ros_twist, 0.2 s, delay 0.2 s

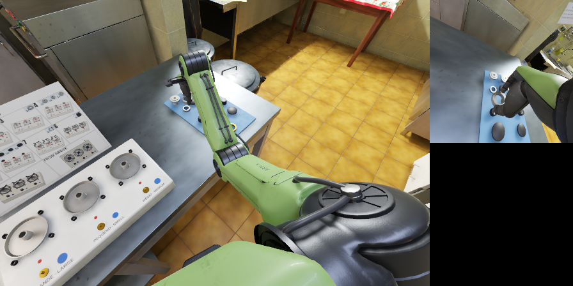R 664 -176 193, 0 -1 -100, 100 -6 0, 18, tips 15 24 124, 15 70 125, 7 44 63, -10 43 56. Base. Head -26 54. Camera 115 -31 672, 52 -25 -81, -44 -90 0

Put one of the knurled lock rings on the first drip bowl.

twist: {linear: {x: 0.001, y: 0.003, z: 0.000}, angular: {x: 0.00, y: 0.00, z: 0.00}}
gripper: {position: 0.003}
thumb: {thumb_x: 0.000, thumb_y: 0.000, thumb_z: 0.000}
index: {index_x: 0.000, index_y: 0.000, index_z: 0.000}
middle: {middle_x: 0.000, middle_y: 0.000, middle_z: 0.000}
ring: {ring_x: 0.000, ring_y: 0.000, ring_z: 0.000}
cmd_vel: {linear: {x: 0.000, y: 0.000}, angular: {z: 0.00}}
head: {pan: 0.00, tilt: 0.00}
